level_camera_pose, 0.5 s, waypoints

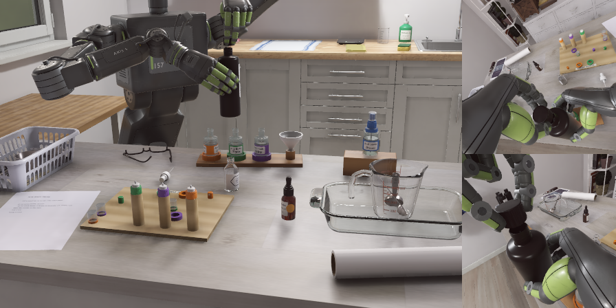R -15 294 1484, 71 62 33, 45 -4 -89, 48, tips 16 16 124, 22 79 126, 4 80 126, -13 76 122, -28 72 109. L -10 179 1481, -7 100 -2, -19 0 98, 23, tips 15 -25 125, 24 -62 125, 6 -64 125, -10 -43 56, -22 -42 51. Base. Camera 512, -1 32 95, 100 3 0
R496573621571562533545496411048t500500500i500500500m500500500r500500500l500500500 L498545620493600498481500598023t500500500i500500500m500500500r500500500l500500500 B500500500

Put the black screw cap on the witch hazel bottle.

R496573621571562533545496411034t504552479i498470492m500481495r501494499 L497546621491600498481500598008t501485496i499509497m500506498l501500500
